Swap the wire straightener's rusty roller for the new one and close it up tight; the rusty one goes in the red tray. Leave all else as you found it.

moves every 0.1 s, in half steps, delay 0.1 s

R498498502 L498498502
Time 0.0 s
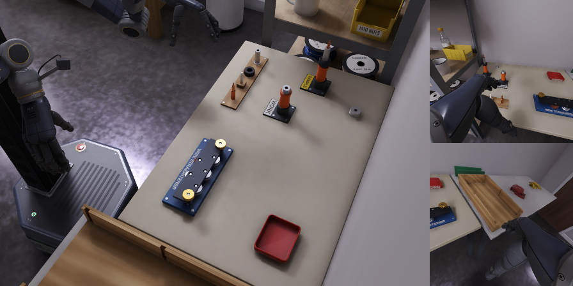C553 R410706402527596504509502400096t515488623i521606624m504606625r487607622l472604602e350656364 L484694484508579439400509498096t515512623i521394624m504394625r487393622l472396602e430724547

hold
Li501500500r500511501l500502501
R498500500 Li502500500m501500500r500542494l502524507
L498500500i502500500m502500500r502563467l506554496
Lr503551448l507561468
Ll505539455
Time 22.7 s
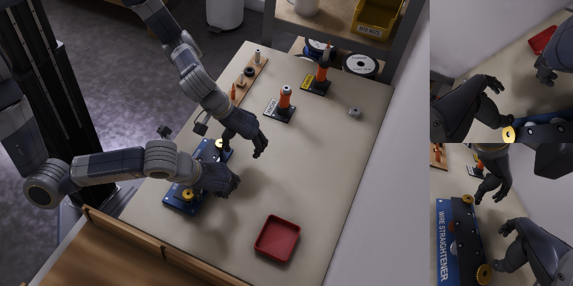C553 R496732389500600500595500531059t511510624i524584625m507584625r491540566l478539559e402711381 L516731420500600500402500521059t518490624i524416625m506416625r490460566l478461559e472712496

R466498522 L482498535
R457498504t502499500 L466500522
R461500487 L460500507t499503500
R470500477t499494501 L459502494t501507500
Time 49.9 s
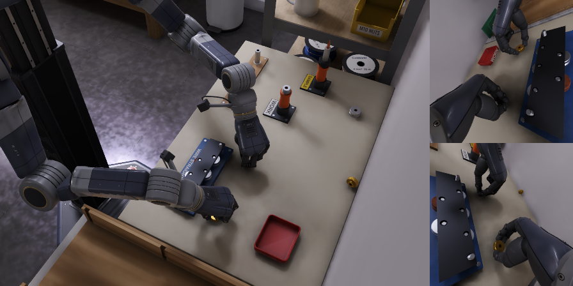C553 R498741376500600500595500531022t514527624i523562625m506564625r490543556l478542551e401711379 L518742416500600500469500595000t515461623i523452624m506452624r490457557l479459552e477708508

L507468497499502498500t500528503i502468504m501470504r500503504l501502503
L521454494499508492500t500535501i501465501m500462501r500501505l500501505
L535452491500514485500t500527499i498470498m499473499r500501504l500501504
L543468490500518478500i498481496m499481497
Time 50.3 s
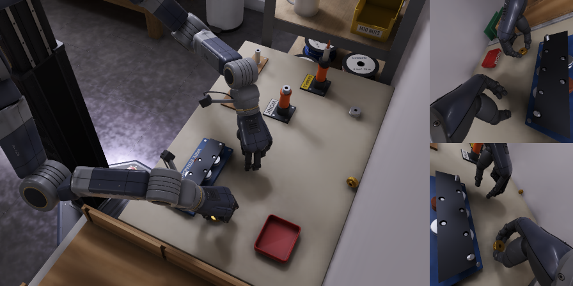C553 R498741376500600500595500531022t515527624i523562625m506564625r490543556l478542551e401711379 L522735415504600500473501596057t515491626i526419628m507419627r490459561l479461556e483704507

L548486492501520474500i499490498r500500502l500500502
L550496491500522472500r500500502
L550500491500524472500i500499500r500500502l500500502
L548500492500522472500r500500502
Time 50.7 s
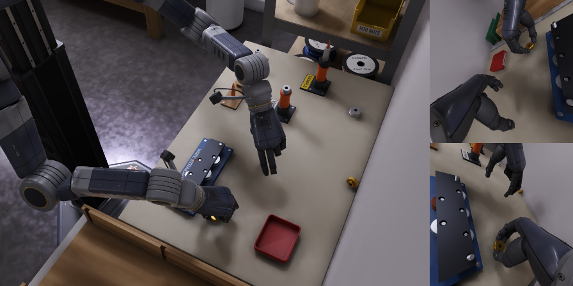C553 R498741376500600500595500531022t515527624i523562625m506564625r490543556l478542551e401711379 L534732412523597498489504599080t515501624i524405625m506406625r490460564l478461558e488700507

L548500492500522472500
L550500491500524472500e522480500
L551500493498522473500e522480500
L551500493498522473500
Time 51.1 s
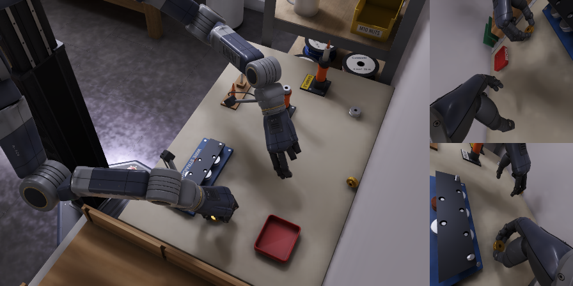C553 R498741376500600500595500531022t515527624i523562625m506564625r490543556l478542551e401711379 L546732410542590493508504600080t515501624i524406625m506406625r490460566l478461559e492696507

L549500494500524472500
L548500492500524472500
L550500491500522472500
L553502492500522472500
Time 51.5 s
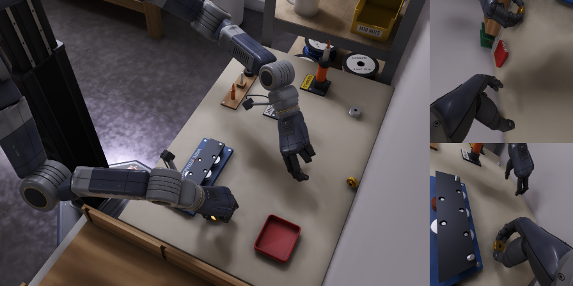C553 R498741376500600500595500531022t515527624i523562625m506564625r490543556l478542551e401711379 L558732408558580483526501597080t515501624i524406625m506406625r490460566l478461559e496693505

L554504490500522472500
L556508484499520475500
L554514479499518481500
L544514481500512485500
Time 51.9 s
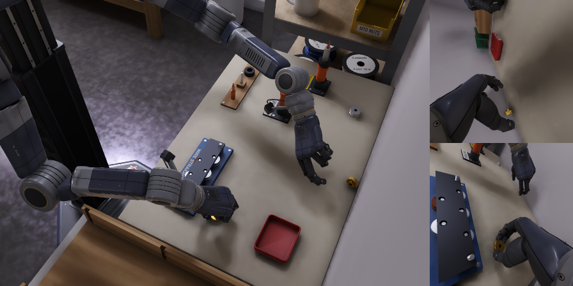C553 R498741376500600500595500531022t515527624i523562625m506564625r490543556l478542551e401711379 L571734405568568473540496592080t515501624i524406625m506406625r490460566l478461559e499690497

L530510484500508489500
L514506492
hold
hold
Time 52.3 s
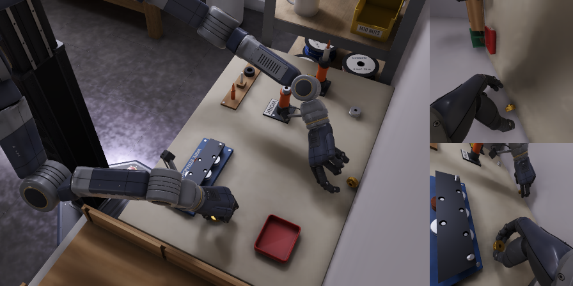C553 R498741376500600500595500531022t515527624i523562625m506564625r490543556l478542551e401711379 L578736402570564470544493589080t515501624i524406625m506406625r490460566l478461559e500689492

hold
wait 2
Li499499500m500502500
Lt500503500i497496500m499514497
Lt500507500i494492500m499536483
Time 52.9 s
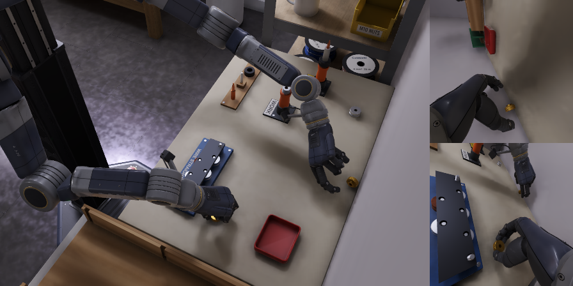C553 R498741376500600500595500531022t515527624i523562625m506564625r490543556l478542551e401711379 L577736402571564470544493589079t515501624i523404625m506410624r490460566l478461559e499689492

Lt501510499i493491499m500546460
Lt500508498i494494498m501533456
Lm501514469
hold
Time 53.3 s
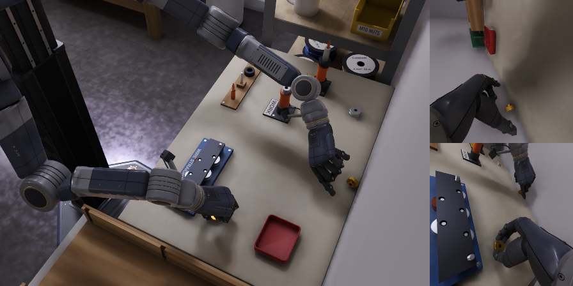C553 R498741376500600500595500531022t515527624i523562625m506564625r490543556l478542551e401711379 L577736402571564470544493589071t515511623i515395624m506456579r490460566l478461559e499689492

Lt500501500m500501496
Lm500500498
hold
hold
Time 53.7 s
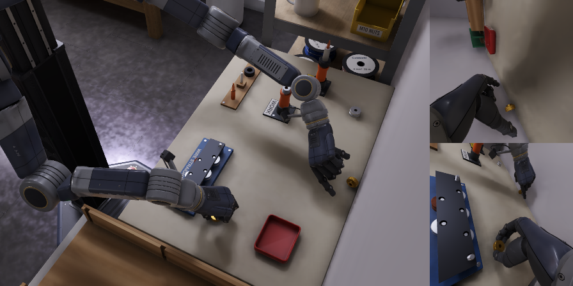C553 R498741376500600500595500531022t515527624i523562625m506564625r490543556l478542551e401711379 L577736402571564470544493589072t515512623i515395624m506456574r490460566l478461559e499689492

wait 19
L500498500t500494502i500506502
L502500499t500485502i500517502
Rt503516496i499492497 L506504498t500485501i500517501
L507506497i500512500
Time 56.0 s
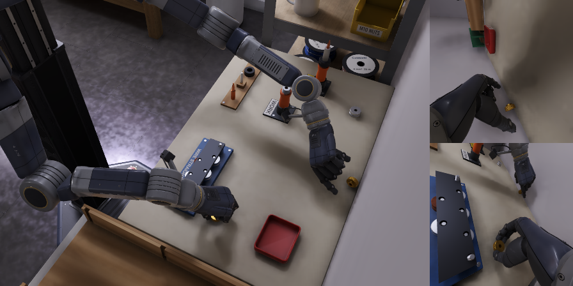C553 R498741376500600500595500531022t515527624i523562625m506564625r490543556l478542551e401711379 L578736401571564470544493589056t515502625i515406626m506456574r490460566l478461559e500689491

L507506497t500492499i500510500
L507504497t500489500i500512500
L508504499t500487500i500512500
L508504499t500489500i500505500
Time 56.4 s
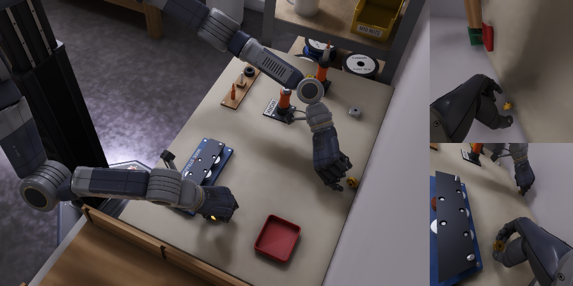C553 R498741376500600500595500531022t516527624i524562625m506564625r490543556l478542551e401711379 L581738401571564470544493589033t515487625i515423625m506456574r490460566l478461559e500687486

L508506499t500496500i500502500
L508506499t500498499i500506499m500500499
Rt500516496 L507504497t500499500i500503500m501500500
L507504497m500500501
